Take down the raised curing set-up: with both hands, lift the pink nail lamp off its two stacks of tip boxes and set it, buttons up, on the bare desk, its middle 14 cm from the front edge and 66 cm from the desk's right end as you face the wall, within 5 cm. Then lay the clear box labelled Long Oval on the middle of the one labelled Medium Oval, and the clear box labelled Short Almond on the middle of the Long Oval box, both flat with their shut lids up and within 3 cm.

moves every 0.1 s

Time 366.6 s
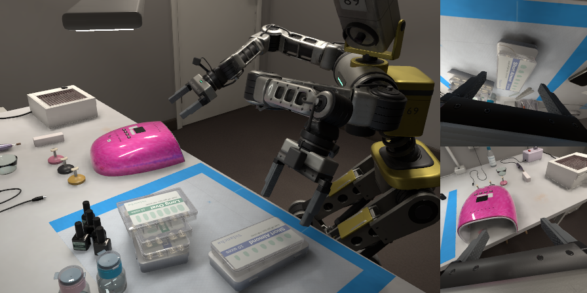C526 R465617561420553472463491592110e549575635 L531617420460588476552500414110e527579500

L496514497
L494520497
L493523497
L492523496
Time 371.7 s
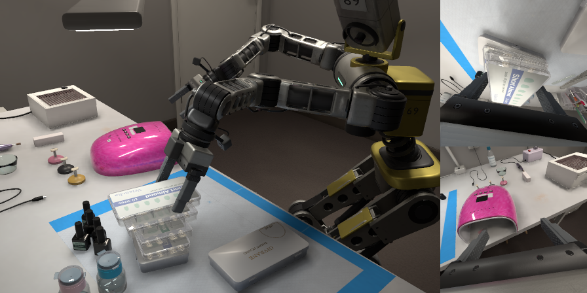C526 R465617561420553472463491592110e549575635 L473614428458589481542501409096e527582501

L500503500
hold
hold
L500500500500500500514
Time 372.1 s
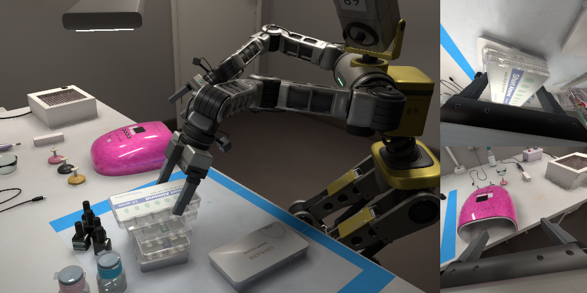C526 R465617561420553472463491592110e549575635 L473616428457588481542501409096e527582501

hold
hold
hold
L501499500
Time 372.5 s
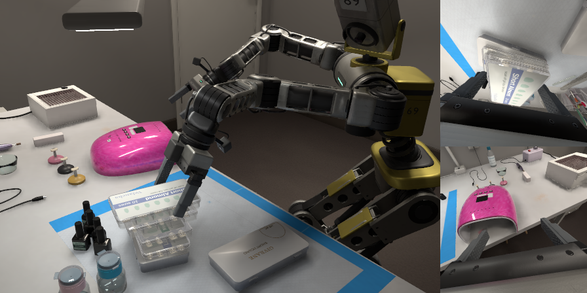C526 R465617561420553472463491592110e549575635 L473616428457588481542501409110e527582501

L502497501
L503491502
L506483503
L509475504e502492504
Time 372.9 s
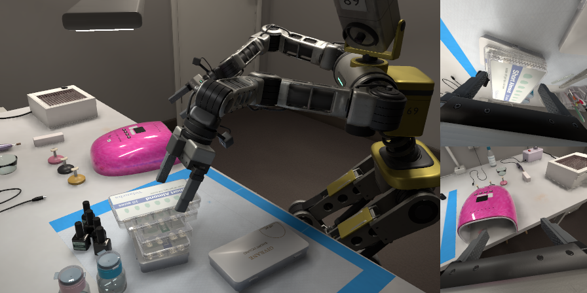C526 R465617561420553472463491592110e549575635 L474612428457588481542501409110e528580502

L512467506
L515462507
L517458508
L516459507
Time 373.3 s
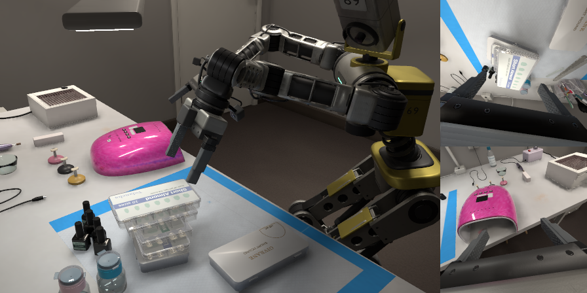C526 R465617561420553472463491592110e549575635 L480596431457588481542500409110e529573504

L514464507
L510474505
L506485503
L503493501
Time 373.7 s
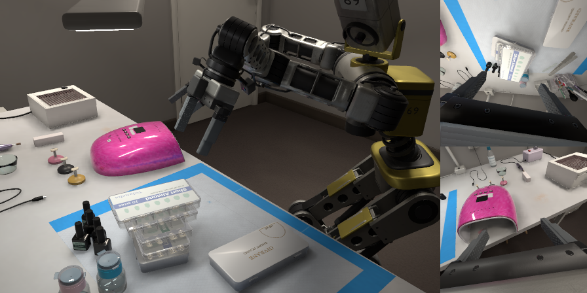C526 R465617561420553472463491592110e549575635 L485584433457588481542500409110e531567505

hold
hold
hold
hold
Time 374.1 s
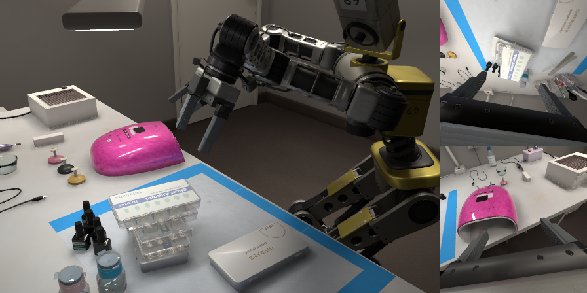C526 R465617561420553472463491592110e549575635 L485584433457588481542500409110e531567505

hold
hold
hold
hold
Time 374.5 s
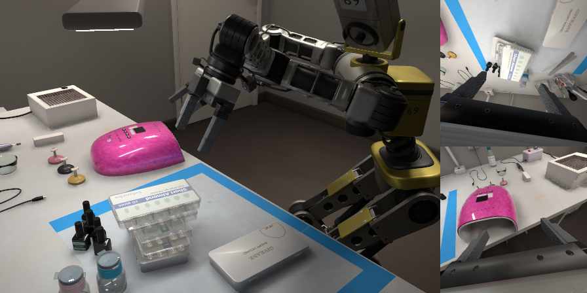C526 R465617561420553472463491592110e549575635 L485584433457588481542501409110e531567505

done
